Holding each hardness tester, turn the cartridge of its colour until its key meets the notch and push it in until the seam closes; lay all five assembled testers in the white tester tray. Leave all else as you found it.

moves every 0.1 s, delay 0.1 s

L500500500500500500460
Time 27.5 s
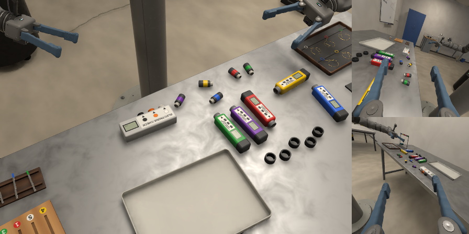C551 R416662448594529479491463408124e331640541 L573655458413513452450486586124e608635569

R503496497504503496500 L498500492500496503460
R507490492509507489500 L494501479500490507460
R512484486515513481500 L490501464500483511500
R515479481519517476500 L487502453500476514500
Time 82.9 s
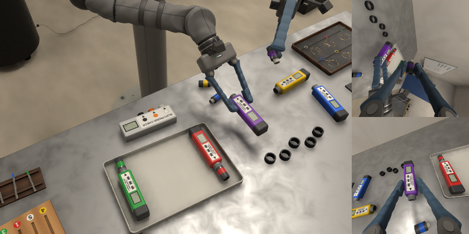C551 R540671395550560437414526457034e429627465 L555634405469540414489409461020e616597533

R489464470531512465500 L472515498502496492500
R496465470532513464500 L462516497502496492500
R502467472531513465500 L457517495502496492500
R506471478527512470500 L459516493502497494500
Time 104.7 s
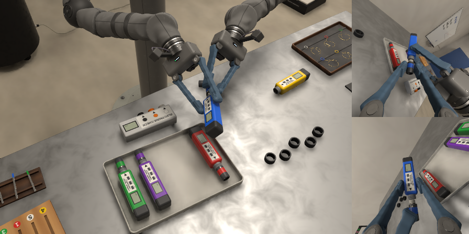C551 R518660385548531418430570486034e418657483 L520663403462523411425436515020e595645528

L499498493
R500500501 L500498492
L500498493
hold
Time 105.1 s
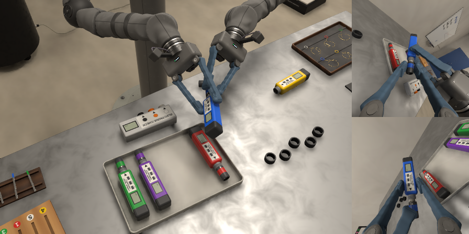C551 R518660384548531418430570486034e418657483 L519663401461524411425435515020e595645525

L501498496
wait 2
L501498495500499497500
L501498494500498493500
L501498494499497491500
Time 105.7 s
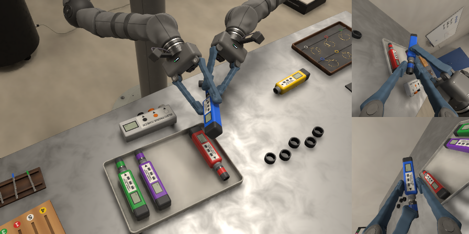C551 R518660384547531418430570486034e419657483 L519663400462525411424437515020e595644524

L501498494499497490500
L501498495499497490500
L501498495499498490500
L501498495499498493500
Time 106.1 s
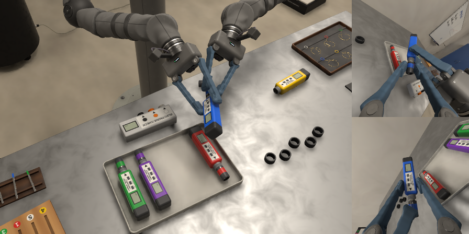C551 R518660384548531418431571486034e418657483 L519663400468529410417446513020e594643522

L501498495
hold
L501498496499499498500
hold
hold
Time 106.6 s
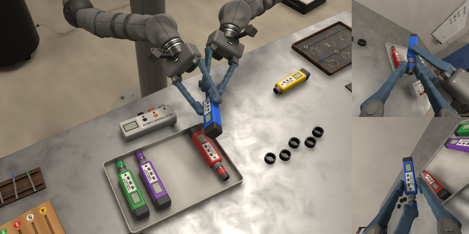C551 R518660384548530418431571486034e418657483 L519662400469530410415449512020e594642522

L501498492499500501500
L501497488499500503500
L501496485499500503500
L502496484
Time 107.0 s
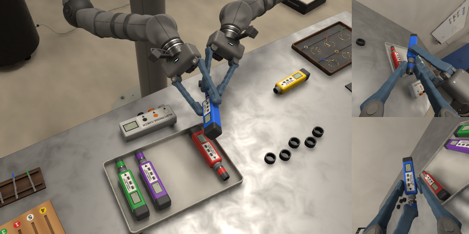C551 R518660383547531417430570486034e419656483 L519662398468529410416447513020e594642521

L501496486
L502497490
L503498498
L503500505
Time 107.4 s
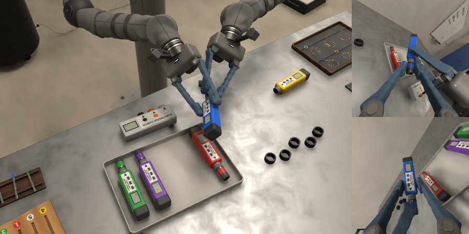C551 R518660383547530417430570486034e419656483 L519662398467529410416447513020e594642520

L502500508
L501501508
hold
hold
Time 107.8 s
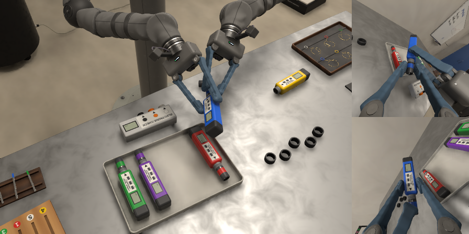C551 R518660386548531418430570486034e418657484 L519663400469528409416447512020e594643523

hold
L500500501500500500524
hold
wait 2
L500500501
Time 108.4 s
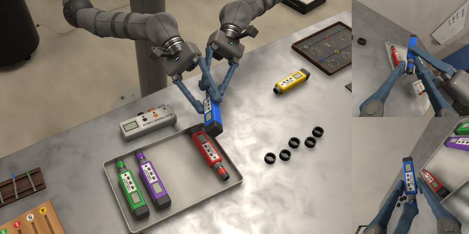C551 R518660385548531418430570486034e418657483 L519663400469528409416447512044e594643523

hold
L501500502
R500500500500500501500 L504498512500501499500
R498501498500499502500 L510497523499502498500
R493503494500497506500 L521499530496505493500
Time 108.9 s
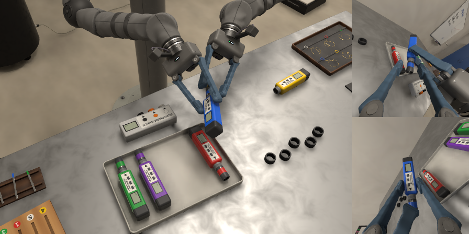C551 R518660385548532418430570486034e418656483 L520662403468529410416447513044e597642526

R486507489500495512500 L533503530493510488500
R479512483500492518500 L545509525490517482500
R473515477501490523500e476469472 L555514520488522479500
R470517474501488526500 L561518519489526478500
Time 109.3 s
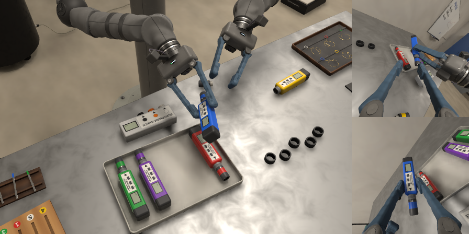C551 R513663381548539421421558481034e411649476 L533664413461526412412463529044e608631538

R469517474501488527500 L564519521492528478500
R468517475501488527500 L566518524496528479500
R468517475501488526500 L568519527501528480500
R468516475502489526500 L568519530505527481500
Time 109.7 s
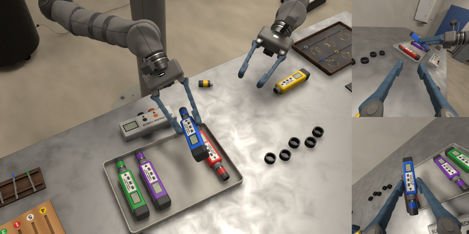C551 R502670372543555428410530469034e406636467 L555670420441531426420490559044e615616542

R471514476501489524500 L567519531508525481500
R476511480501491520500 L557516527509520483500
R481509486501493515500 L544511521508515486500
R489505492501496509500 L525506512506509492500
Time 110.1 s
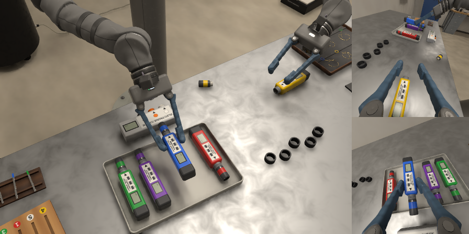C551 R493674364536565434409507458034e407628463 L575676429432548445437500578044e616610541

R495502497500499505500 L511503505
R499500499
hold
L500500500
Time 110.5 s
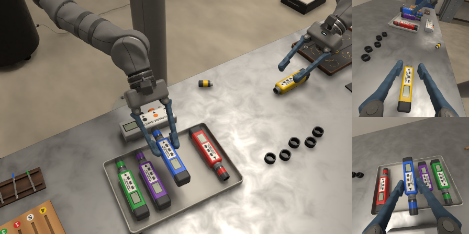C551 R490676362532569435411500455034e408626461 L581677432431555453443500582044e616609540

R500502500 L500502500500500500515
R501512498 L498510499
R502524495 L496520497
R503531494 L494528496
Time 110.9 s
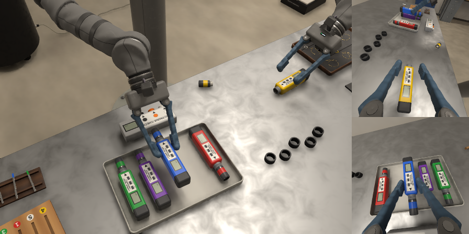C551 R490679362532569435410500456034e410627462 L581680432431555453444500583059e616610538

R503531494 L494530496
R502524496 L495523497500500499500
R502516497 L497516498e497505492
L499508498
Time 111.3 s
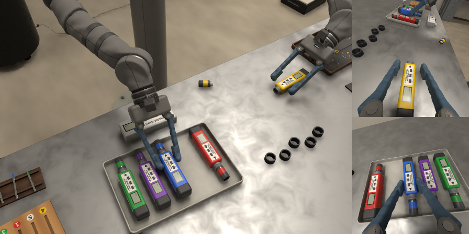C551 R491688360532569435410500455034e414629463 L579689431431556453444500583059e614615536

hold
R500501500
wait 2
R500500500500500500510 L500500500500500500460
R500500500500500500508 L500500500500500500460
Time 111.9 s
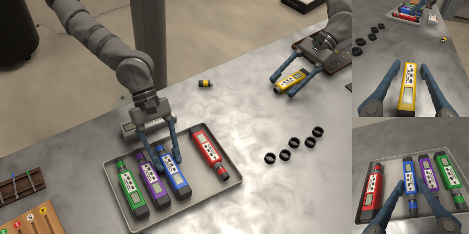C551 R492689360532569435410500456034e416629463 L579690431432556453444500583059e613615534

L500500500500500500460
hold
L500500500500500500460
L500500500500500500490
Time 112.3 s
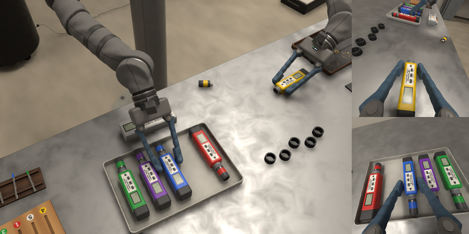C551 R492689360532569435410500456042e416629463 L579690431432556453444500583034e613615534

L500500500500500500490
L500500500500500500490
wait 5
R499488503 L500487500
R498475506 L500474500
R498466513496497500500 L500465500
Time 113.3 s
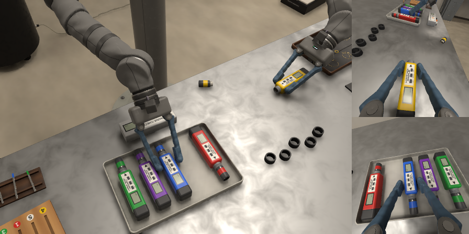C551 R491686361532569435410500456042e413629463 L579686430432556453444500583033e614613536

R499468520492494499500 L500466501
R504478532485489498500 L500475501
R509489543480484497500 L500485501
R516498556478479495500e452537528
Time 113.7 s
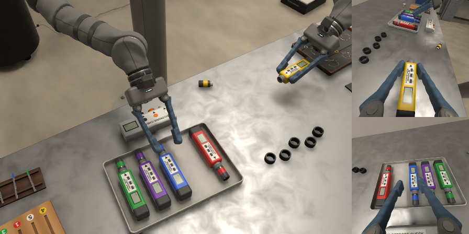C551 R492677370541558429416493446042e398633465 L579677431432556453444500583033e616608538

R520502565478475494500
R523503571482472493500
R525503574487470493500 L501500500
R527502575495468495500
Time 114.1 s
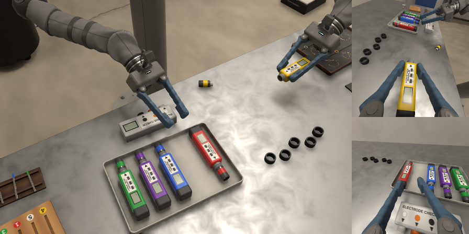C551 R500677394566538435436484425042e383643475 L579676431432556453444500583033e616608538

R529502575501467497500
R528501570506468501500
R526503566510469505500
R523502559512472509500
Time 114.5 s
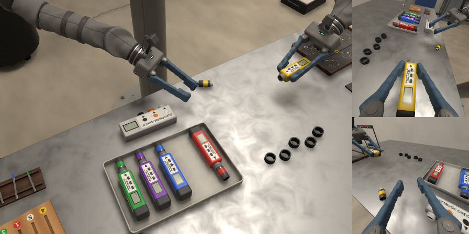C551 R510677420585539466468488406042e379627467 L579676431432556453444500583033e616608538

R518502550512474512500
R512501538511479512500
R507501526508485511500
R503501514505491508500
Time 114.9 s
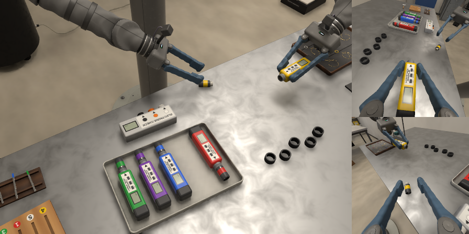C551 R516678435585552494494498400042e393597456 L579676431432556453444500583033e616608538

R502500506
hold
hold
L500500500
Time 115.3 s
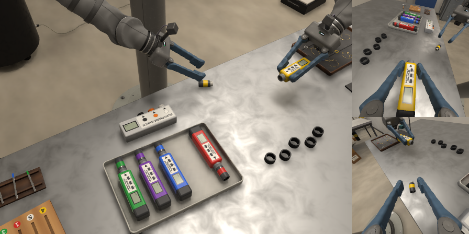C551 R516678437583556498498500400042e399590455 L579676431432556453444500583033e616608538

R501501500500500500503
R503510500
R505520500
R507527499
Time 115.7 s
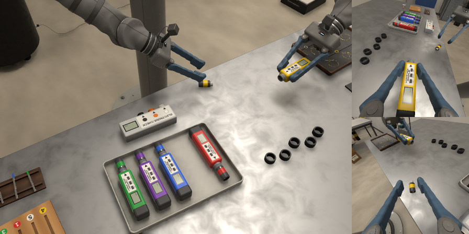C551 R517681437583556499498500400045e400593455 L579676431432556453444500583033e616608538

R507529500
R506523500
R504516500
hold
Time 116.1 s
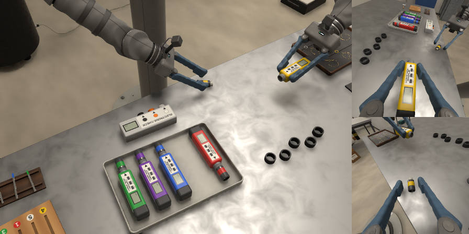C551 R519689437583556499498500400045e402600455 L579676431432556453444500583033e616608538

R500504500
R500501500
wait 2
R500500500500500500460
R500500500500500500460
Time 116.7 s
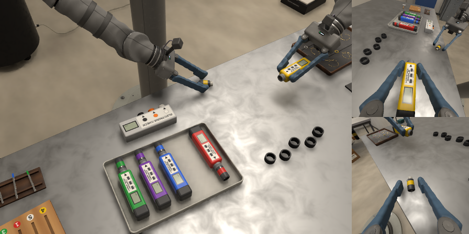C551 R520690437583556498498500400045e403602455 L579676431432556453444500583033e616608538

R500500500500500500460
hold
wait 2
R500500500500500500464
hold
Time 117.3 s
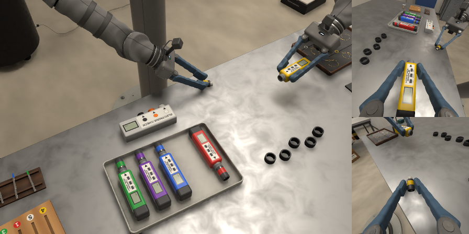C551 R520690437583556498498500400020e403602455 L579676431432556453444500583033e616608538

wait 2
R500488500
R500475500 L499499500499501500500
R498465499 L494497500496504499500
R495462498500501499500e492467499 L487494501492508497500
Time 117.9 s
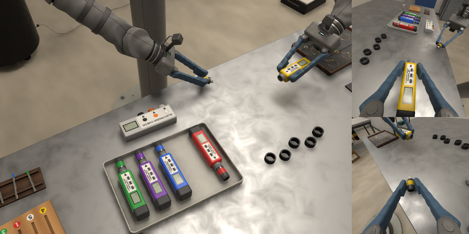C551 R520683437583556498498500400020e401596455 L578676431431555453445502583033e616608538

R492466497500502498500e486475501 L474490501484515494500
R490471496500503497500 L461485502476522491500
R491476495500503496500 L449482501470528489500
R494480494500503495500 L440482502467531488500
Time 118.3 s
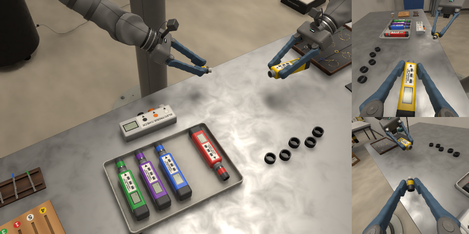C551 R516672435585553495495500400020e395589455 L566671431426551457467529590033e616609538

R499483495500504495500 L435482501467531488500
R503485495500504496500 L435484501469529489500e493507483
R508487496499503496500 L441487501474524491500
R510490497499502497500 L452491501480518493500
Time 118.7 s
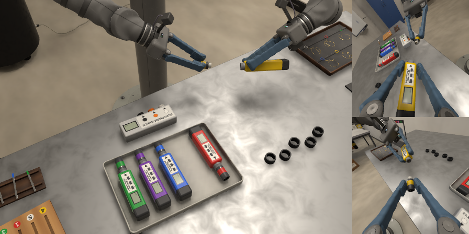C551 R517667434587549491490500400020e391592456 L543666431419547466505564577033e614612532

R511494498 L466495502488511496500
R509497498500501499500 L479497501
R506499499 L490499501498502500500
hold
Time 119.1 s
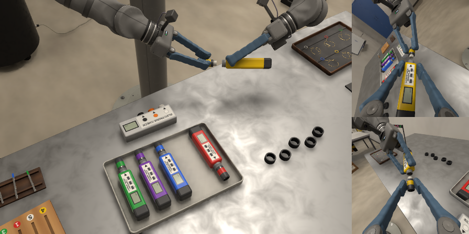C551 R520665433588547490489500401020e392594456 L534664432417546469514571569033e612614530

hold
hold
R503499500497501501500
R505498500495501502500 L501500500500500499500
R506498500495501502500
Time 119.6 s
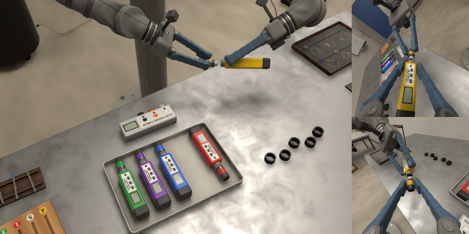C551 R521665433587547489489498401020e392595456 L534664432417546469514571569033e612614530

R505498499
R505499500
R505500499
R507500499
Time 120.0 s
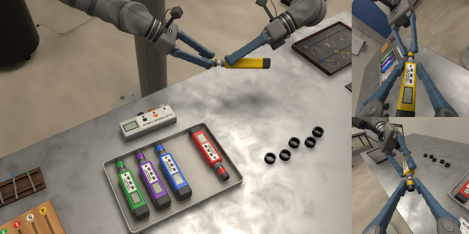C551 R523664433587548487488494401020e393596456 L534664432417547469515571568033e612614530

R508499499
R507499499 L499500500
hold
R503499500
